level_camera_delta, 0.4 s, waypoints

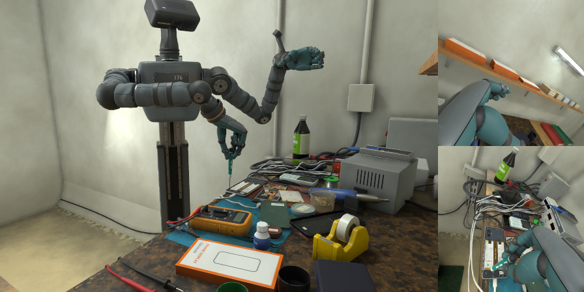R 33 215 845, 0 100 7, 87 -4 49, 2, tips 15 37 125, 25 55 126, 6 53 125, -10 42 60, -22 40 54. L 250 -69 923, -39 24 -89, -87 23 44, 96, tips 15 12 123, 21 -106 124, 4 -106 125, -13 -107 122, -28 -104 102. Camera 342, 0 22 98, 100 1 0

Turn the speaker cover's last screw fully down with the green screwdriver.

R500502498500500500498t500506498i499497499m500498499r499500500l500500501 L500500500500500500500
